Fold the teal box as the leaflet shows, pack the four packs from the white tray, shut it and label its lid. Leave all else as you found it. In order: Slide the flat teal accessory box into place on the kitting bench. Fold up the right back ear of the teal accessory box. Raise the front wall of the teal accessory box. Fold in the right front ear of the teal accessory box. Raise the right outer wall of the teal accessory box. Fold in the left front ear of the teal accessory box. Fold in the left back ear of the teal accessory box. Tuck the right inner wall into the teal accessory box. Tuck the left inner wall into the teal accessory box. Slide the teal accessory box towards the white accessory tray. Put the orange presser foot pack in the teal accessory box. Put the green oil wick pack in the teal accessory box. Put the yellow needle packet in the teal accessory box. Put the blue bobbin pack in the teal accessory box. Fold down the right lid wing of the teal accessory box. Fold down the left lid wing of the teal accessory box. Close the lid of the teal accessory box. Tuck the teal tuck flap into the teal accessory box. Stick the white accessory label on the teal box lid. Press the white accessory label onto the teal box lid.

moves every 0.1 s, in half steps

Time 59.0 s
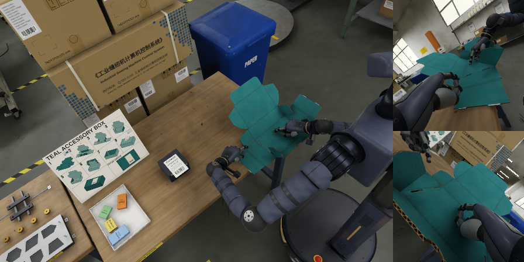C552 R579813467476596515422471555000t533578594i529612621m506540564r490538559l478538554e688791441 L514805434535590528455542421000t532422595i529390621m506460564r490463558l478463554e518751336

L500500500500500500500
Ri499479505
hold
Ri499479505
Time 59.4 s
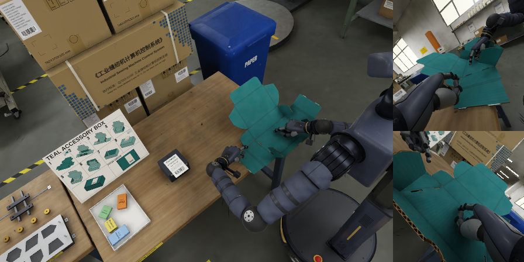C552 R579813467476596515422471555000t533578594i529611621m506540564r490538559l478538554e688791442 L514804434535590528455542421000t532422595i529390621m506460564r490463558l478463554e518751336

Ri498478505
Ri498477505 L500502500
hold
L498502501
Ri498477505
hold
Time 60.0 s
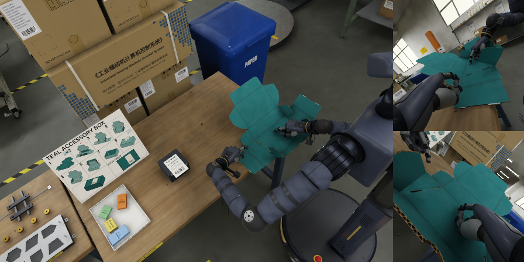C552 R579813467476596515422471555000t533578594i529610621m506540564r490538559l478538554e688791442 L514805434535590528455542421000t532422595i529390621m506460564r490463558l478463554e518752336

hold
L480502514499502498500
L449506536496506498500
L437514555494508497500
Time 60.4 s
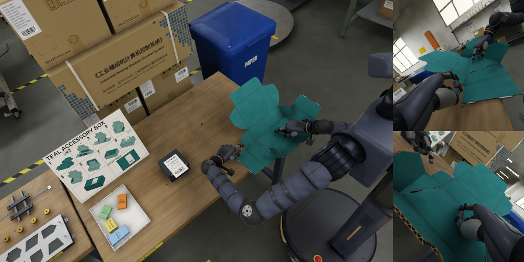C552 R579813467476596516422471555000t533578594i529610621m506540564r490538559l478538554e688792442 L507806438537589525453541422000t532422595i529390621m506460564r490463558l478463554e517754343

L444522567495510496500
L477524568496512498500
L519522565497514499500
L541510532498514501500
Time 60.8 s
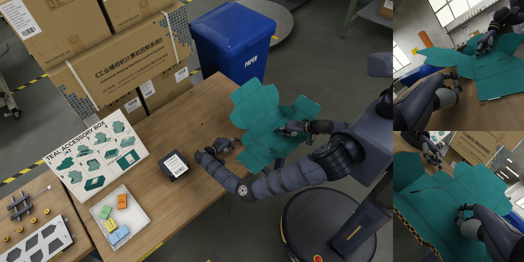C552 R579813467476596515422471555000t533578594i529609621m506540564r490538559l478538554e688791441 L505810452541589519447541426000t532422595i529390621m506460564r490463558l478463554e516759366

L541496488498512501500
L542488460498510504500e494490441
L544484456499510505500
L549482465502506508500
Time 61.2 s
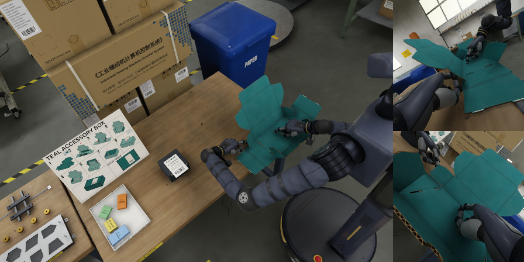C552 R579813467476596516421471555000t533578594i529609621m506540564r490538559l478538554e688792442 L514808444539591515440538430000t532422595i529390621m506460564r490463558l478463554e516757358

L554480478509502511500
Ri498479505 L556478493511496515500
L556474509511490515500
L554476522513486515500
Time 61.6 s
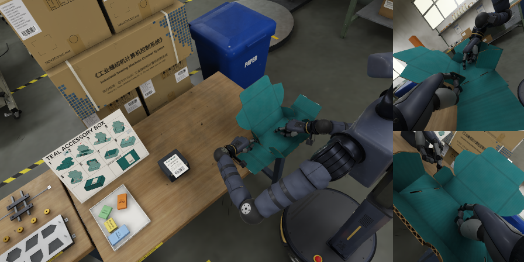C552 R579813467476596515421471555000t533578594i529609621m506540564r490538559l478538554e688792442 L526803444528593524439536429000t532422595i529392622m506460564r490463558l478463554e517755345

Ri499480505 L550484531514484520500
L544494537517482522500
L535502537521478520500i500498500e504498484
L525510536522476518500e507504489
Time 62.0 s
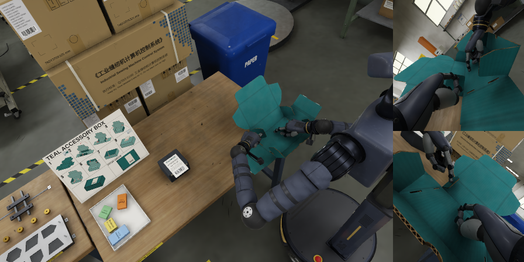C552 R579813467476596515421471555000t533578594i529609621m506540564r490538559l478538554e688792442 L534802452509592539445537425000t532422595i529391622m506460564r490463558l478463554e518754340

Ri498480505 L518514536521474516500i500498500e512514493
L509524536519476512500i500498499
L498538536516482507500
L492536526511490503500
